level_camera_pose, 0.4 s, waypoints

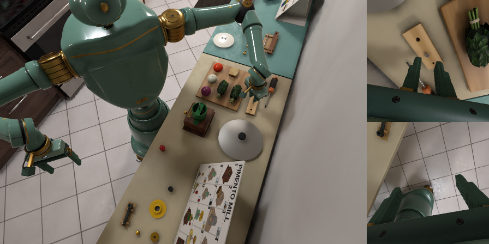R -470 702 173, 7 97 -23, -96 0 -29, 90. L 302 851 538, 15 99 7, -43 0 90, 23. Base. Camera 940, -5 90 43, 100 5 0
R382675293507597477404500471090 L575713384515599507457500590023 B500500500

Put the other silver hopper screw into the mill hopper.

R382676293 L578719386516598507466499594023
